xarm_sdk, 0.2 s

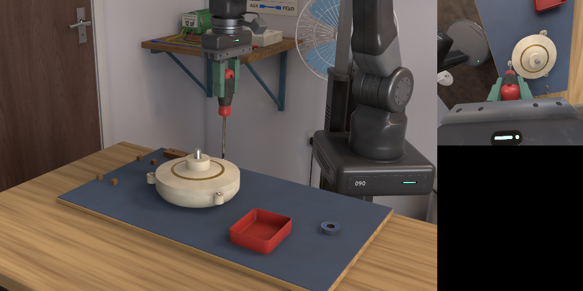R 301 -429 221, -1 -1 -100, 71 -71 0, 31. Camera 1434 -517 529, -93 6 -36, 6 100 1
arm.set_servo_cartesian([301.4, -429.0, 221.2, 180.0, 0.6, 44.9])
arm.set_gripper_position(243)

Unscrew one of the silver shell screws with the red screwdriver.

arm.set_servo_cartesian([300.1, -428.7, 218.6, 180.6, 0.1, 71.9])
arm.set_gripper_position(168)
